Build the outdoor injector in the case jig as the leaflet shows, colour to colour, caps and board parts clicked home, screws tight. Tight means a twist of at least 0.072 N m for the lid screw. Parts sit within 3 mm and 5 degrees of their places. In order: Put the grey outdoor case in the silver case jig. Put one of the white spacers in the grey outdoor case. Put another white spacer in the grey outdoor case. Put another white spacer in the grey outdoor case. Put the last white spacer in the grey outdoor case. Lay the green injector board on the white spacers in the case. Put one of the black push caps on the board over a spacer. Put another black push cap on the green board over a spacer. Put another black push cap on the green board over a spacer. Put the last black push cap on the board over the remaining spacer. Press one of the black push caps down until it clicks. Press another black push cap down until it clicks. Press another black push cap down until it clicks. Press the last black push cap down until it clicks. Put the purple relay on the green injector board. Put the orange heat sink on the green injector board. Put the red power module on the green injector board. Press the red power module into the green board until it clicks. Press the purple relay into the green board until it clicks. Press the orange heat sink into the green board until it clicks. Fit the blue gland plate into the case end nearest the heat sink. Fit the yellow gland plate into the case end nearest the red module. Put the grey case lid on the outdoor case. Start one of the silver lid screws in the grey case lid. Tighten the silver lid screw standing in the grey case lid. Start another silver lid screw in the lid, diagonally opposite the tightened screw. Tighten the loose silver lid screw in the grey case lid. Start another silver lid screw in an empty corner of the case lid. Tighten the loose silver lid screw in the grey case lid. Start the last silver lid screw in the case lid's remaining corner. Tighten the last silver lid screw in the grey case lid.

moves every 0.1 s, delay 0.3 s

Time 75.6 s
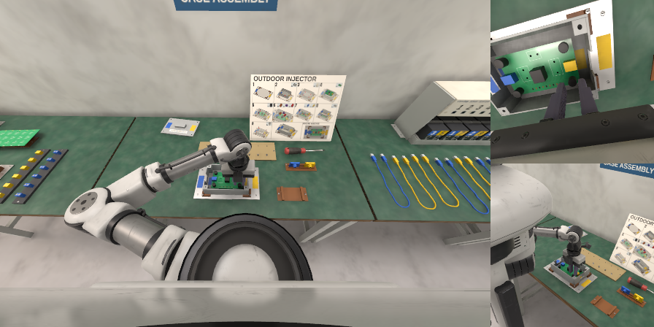C555 R496650330499600499600501497021e418597285 E500555

hold
hold
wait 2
R500501500
R500507500
R500513500
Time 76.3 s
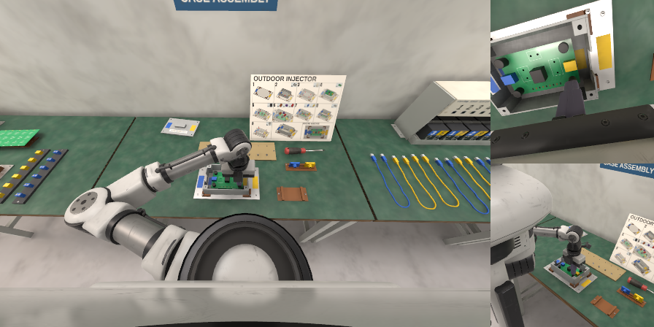C555 R496650330499600499600501497000e418597285 E500555

R500517500500500499500
R500516500
R500516500
hold
hold
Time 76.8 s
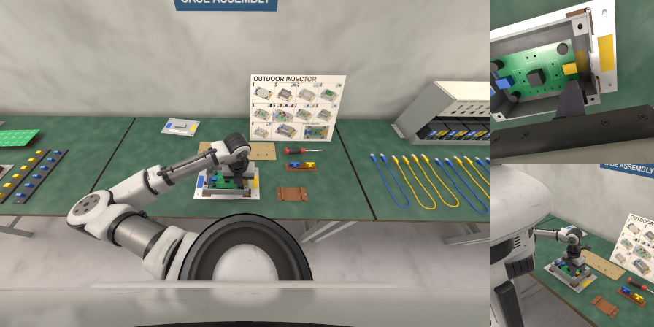C555 R496653331500600500600500497000e418599284 E500555

R500502500
R500491502e499491504
R500489514e502491511
R500492526e506493518
R501499534
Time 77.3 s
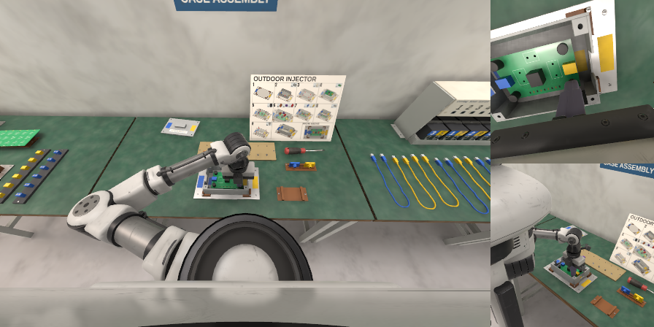C555 R496651331500600499600500497000e418597284 E500555

R501503534501500501500
R501507521
R500511508
R500515501
R500516500
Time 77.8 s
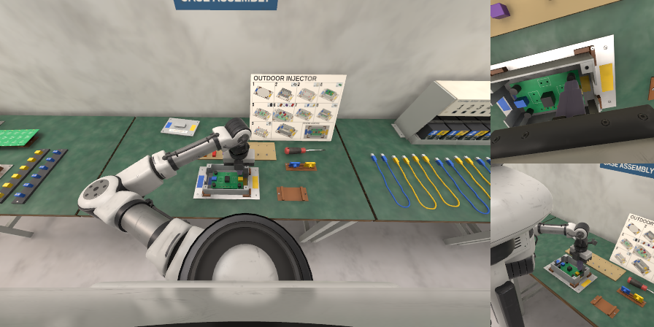C555 R496652345499600500600501497000e422596293 E500555

R500516500
hold
hold
R500502500
R497491500
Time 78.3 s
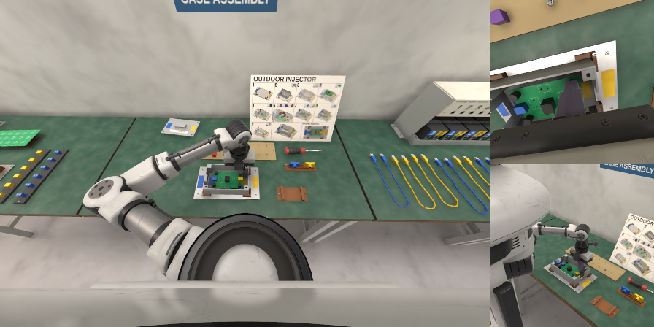C555 R496653346499600501600501497000e422598294 E500555

R485489500
R470492499e488491477
R458498500e485492468
R453501501499500500500e486494466
R455501501e489496469
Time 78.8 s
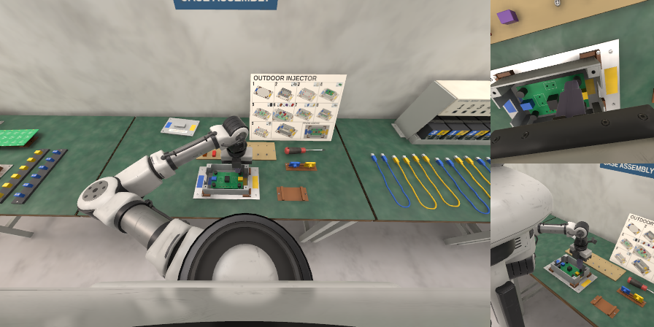C555 R490650345499600500600501497000e420596289 E500555

R462501501e492496475
R477506500500500500500
R491512500
R499516500
R500516500
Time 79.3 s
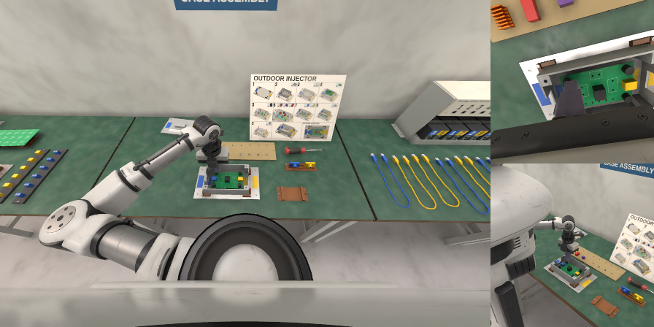C555 R470651345500600499600500497000e415594275 E500555

R500516500
hold
hold
R501502500
R501490498
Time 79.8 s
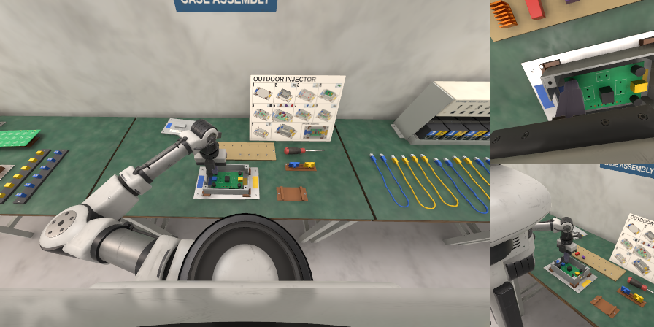C555 R470653346500600500600500497000e415596275 E500555

R500489486
R499492472e494495476
R499499465e494498469
R500502468e495499470
R500508479
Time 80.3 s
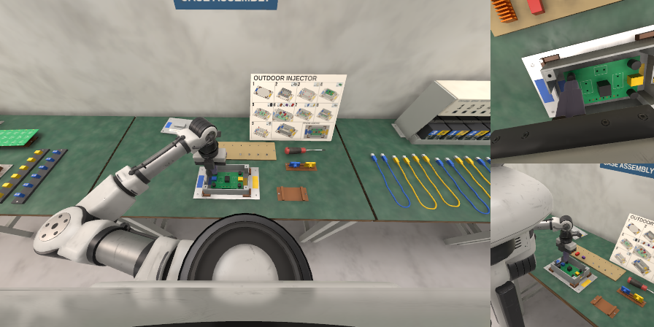C555 R470650340500600499600500497000e413594270 E500555

R500513492
R500516499
R500516501
R500516501
hold
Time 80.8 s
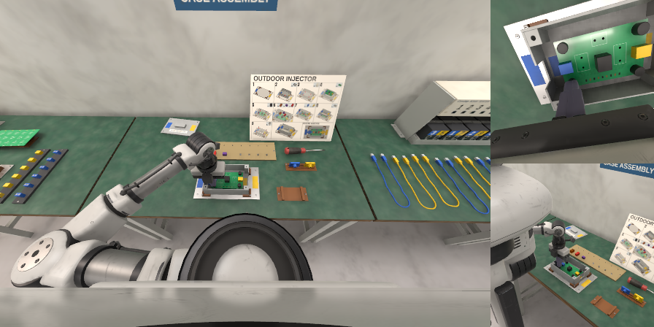C555 R470653331500600500600500497000e412596262 E500555

hold
R500496500
R501480502
R503476514
R505484527500500500529e502490529
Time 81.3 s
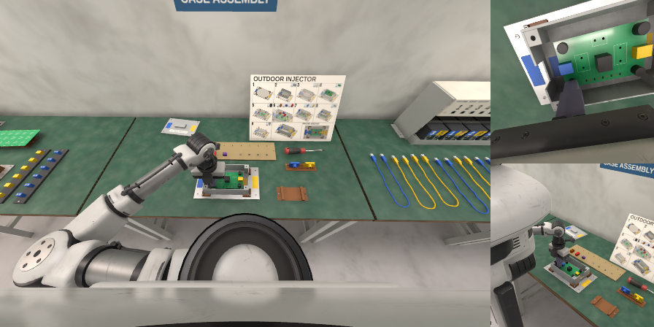C555 R470651331500600499600500497000e412595261 E500555

R507495541e506492541
R508499550
R509500552
R509502552
R508509550
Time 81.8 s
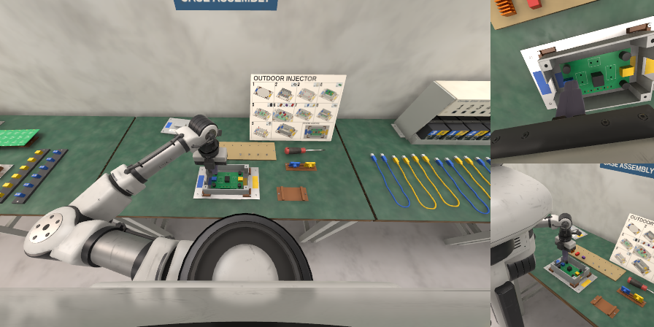C555 R472646346500600499600500498006e415591277 E500555

R508517547e518504537
R506520539e516505529
R505518530e513506521
R503511517
hold
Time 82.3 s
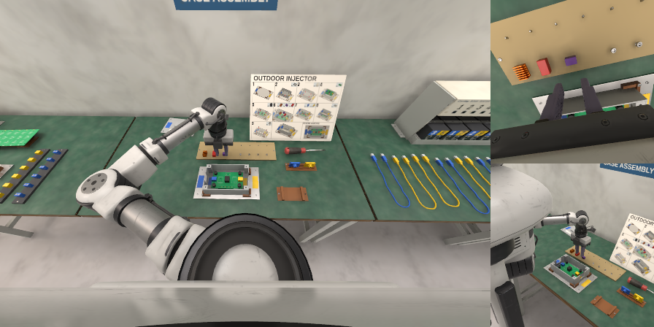C555 R477651370499600498600501498029e424593298 E500555

hold
R499500500501500500500
R500501500
R500506499
R501511499
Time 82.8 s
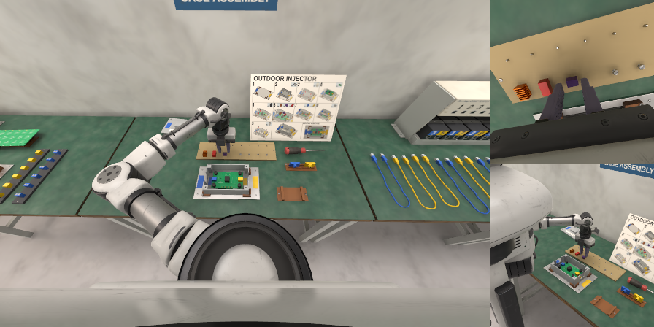C555 R477654375499600500600501498029e426594301 E500555

R500512499
R500510500500500500485
R500507500
R500504500
hold
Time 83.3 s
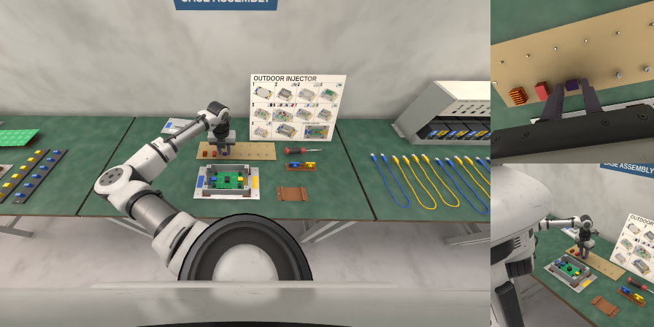C555 R477659374499600500600501498029e426597300 E500555

hold
hold
R500501500500500500493
hold
R500501500500500500504
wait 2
R500489500
R501478498
R502474490e494486495
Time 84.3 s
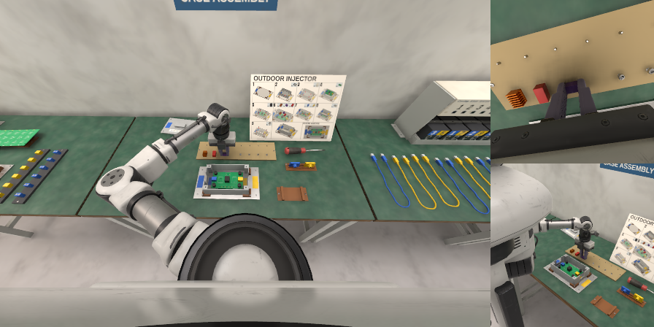C555 R477659374499600500600501498019e426597300 E500555

R504477480e491487489
R505477470e489488484
R507477463
R508485456
R509495454
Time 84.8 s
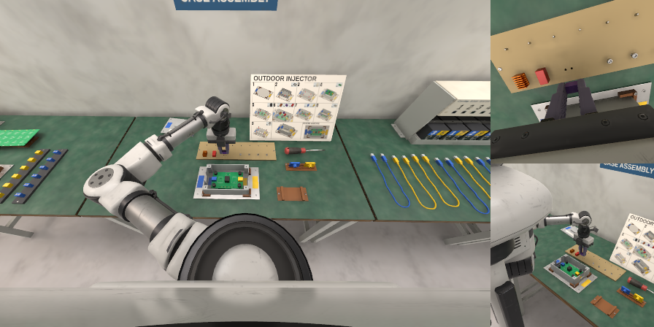C555 R479648367499600500600501498019e423592296 E500555

R509502460e491503478
R507505469e494501484
R503504482e497500491
Re499502496
hold
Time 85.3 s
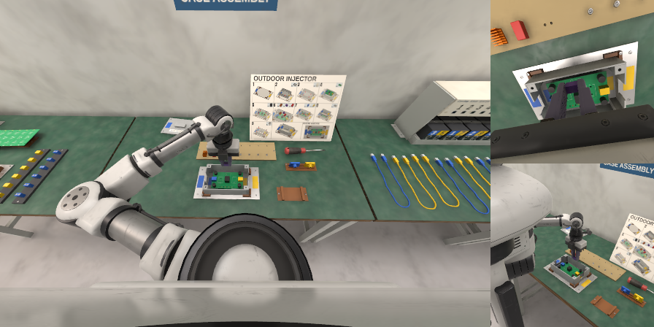C555 R483645347499600500600501498019e417591285 E500555

hold
R500511500
R500521500
R500523500
R500518500
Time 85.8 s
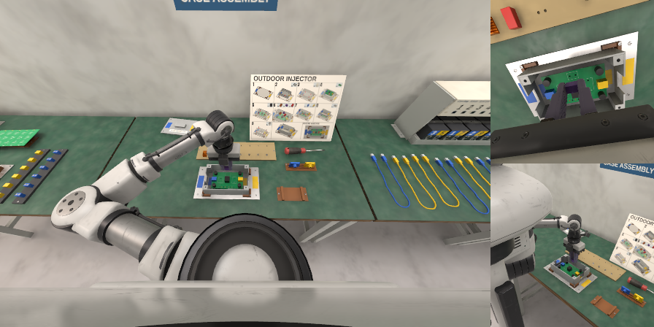C555 R483647345500600500600500498019e417593284 E500555

R500511500
R500507500
R500504500
R500504500
hold
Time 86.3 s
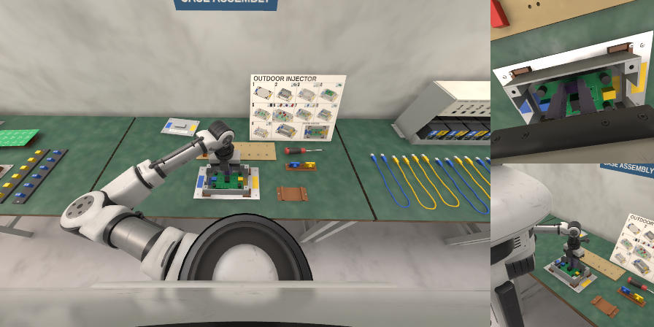C555 R483655345500600500600500497019e418597283 E500555

hold
R500502500499500500510
R500502500499500500507
hold
hold
hold
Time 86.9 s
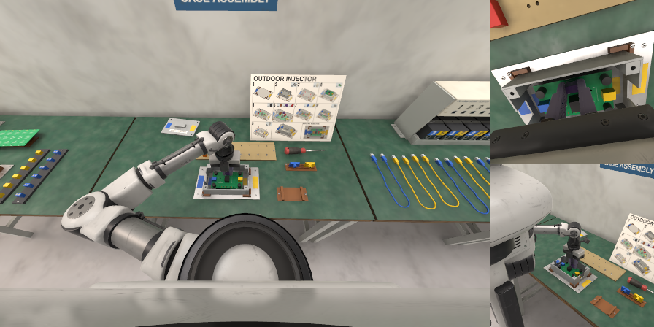C555 R483655345500600499600500497019e418597283 E500555

hold
hold
hold
R500483500
R499468501500498500500e498481504
R493472507500489500500
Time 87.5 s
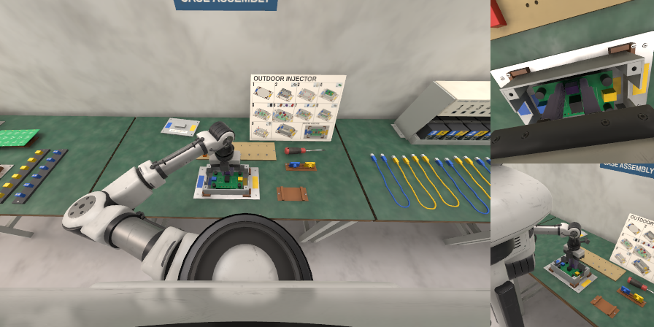C555 R483656345500600499600500498026e418598283 E500555

R486487514500478500509
R479497522500467500500
R474499526501460500500
R472500529501457500500e502502504
R471501529500456500500e502501505
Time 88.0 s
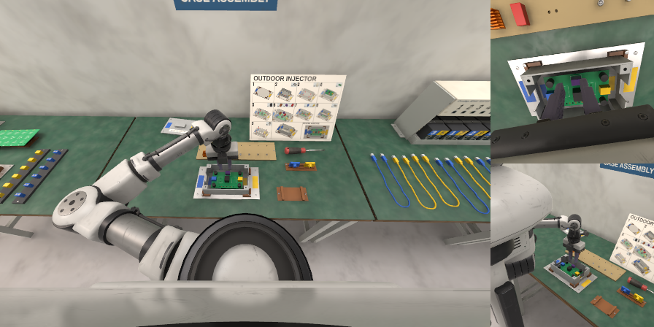C555 R479646349500600499598500519026e417593284 E500555

R472505528500456500500e503502507
R474509527500456500500
R474513526501457500500
R475515525501459500500
R479515521500467500500e505508507
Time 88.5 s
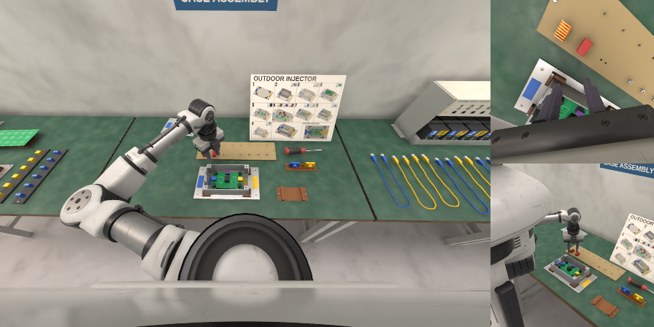C555 R465647363500600499557501582035e419595287 E500555

R483512517500477501500
R490507509500489501500
hold
R500500501501500500500
hold
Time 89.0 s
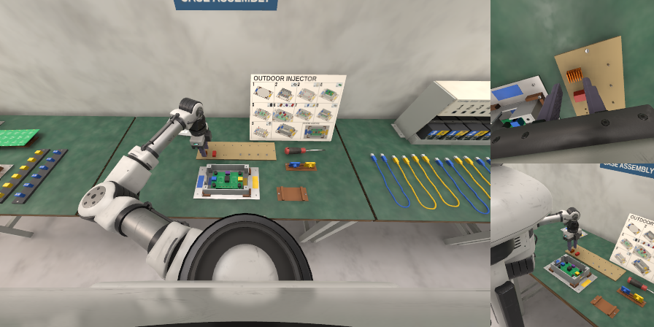C555 R454654374500600499503501600035e421599291 E500555

R500501500
R500505500
R500510501
R500512501
R500511500500500500485
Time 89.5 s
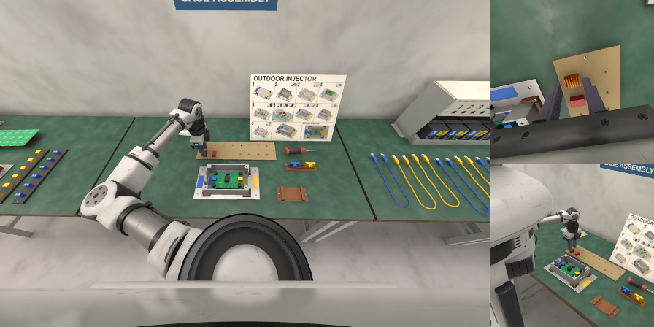C555 R454655374500600500502500600035e421600290 E500555

R500507500
R500504500
hold
hold
hold
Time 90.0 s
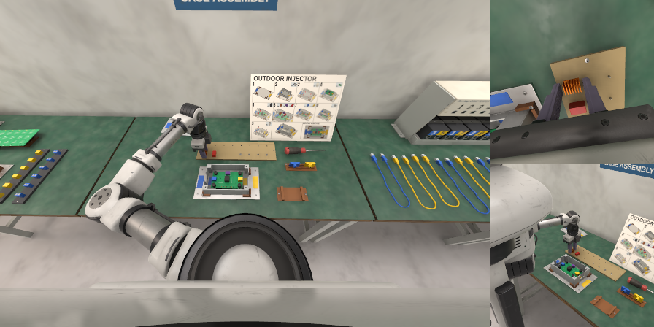C555 R454659375500600500502500600033e422602290 E500555

hold
R500500500500500500493
hold
R500500500500500500504
hold
R500498500
R500488500
R501478498e497488500
R506476490e495488496
R512478480e493491489
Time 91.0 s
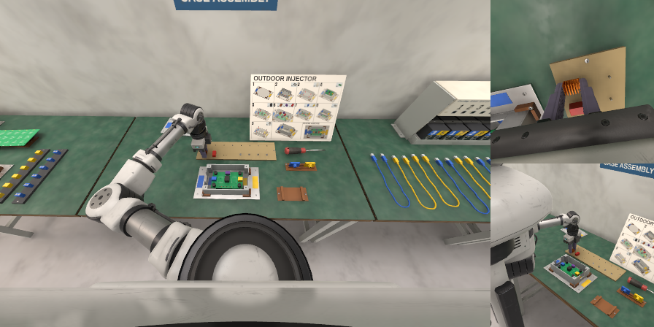C555 R454658375500600500502500600025e422601290 E500555

R517478471e492493485
R521476465
R524484460
R526493456
R527500455e492495478
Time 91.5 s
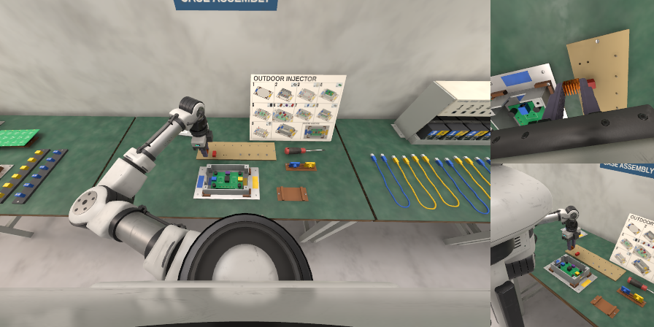C555 R461646364499600500502500600025e418597284 E500555

R527501456e491484480
R523503462e495489486
R518505471e497500488
R510505484
hold
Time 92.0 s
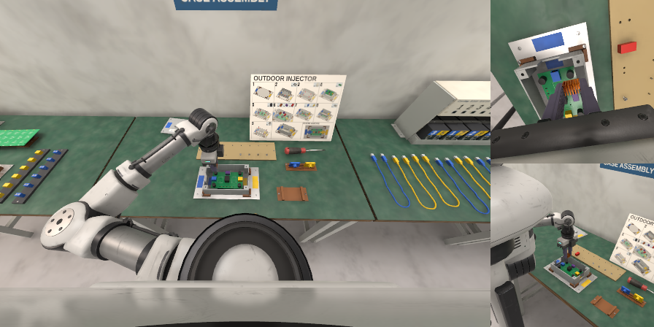C555 R473644342499600500502500600025e414594274 E500555

hold
hold
R499511500
R499521500500501500500
R499523500
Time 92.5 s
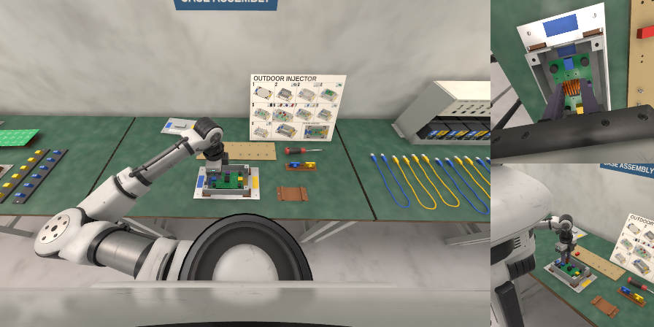C555 R476645338500600500502500600025e414595272 E500555

R500517500
R500511500
R500507500
R500505501
R500504500
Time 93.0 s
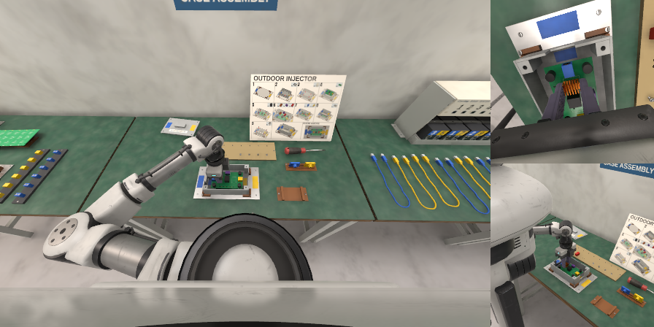C555 R476655338500600500503500600025e415599271 E500555

hold
hold
R500503500500500500510
R500503500500500500507
hold
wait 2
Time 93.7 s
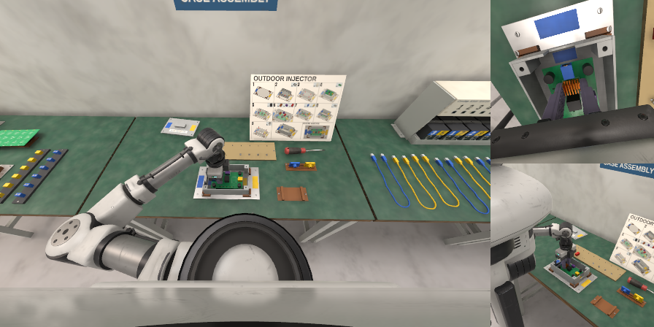C555 R476655338500600500503500600025e415600271 E500555

hold
hold
hold
R500482500e498489502
R499467502e497482505
R497471511e499484511
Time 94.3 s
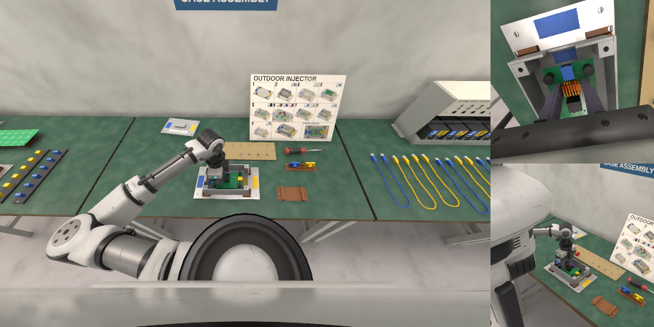C555 R476656338500600500503500600032e415600271 E500555

R494487522499500500505
R490497535
R487499542
R487500545e508495527
R487502544e509494527
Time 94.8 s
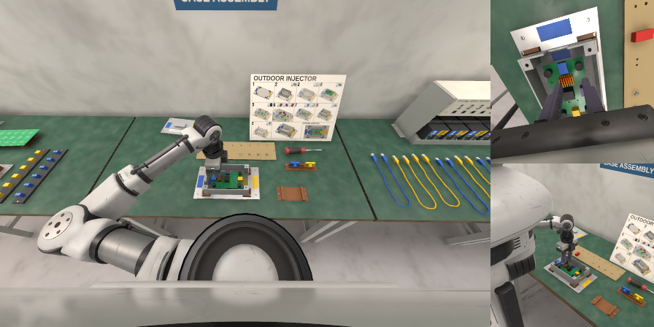C555 R474646344500600499503501600032e415594278 E500555

R487511542
R488519539501499500500
R491521533
R493517525
R496510514
